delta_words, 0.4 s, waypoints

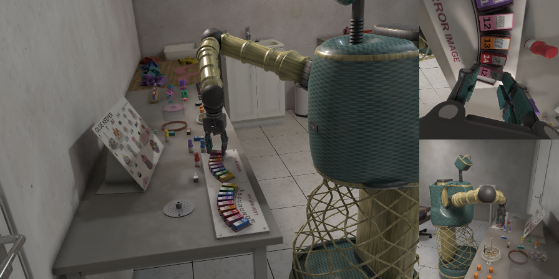R -27 601 1376, -1 98 22, -96 -7 27, 47. Base. Camera 1449, -4 38 92, 100 9 0

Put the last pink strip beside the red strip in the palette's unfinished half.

R right 2 down 2 near 3 tipaway 0 close 4
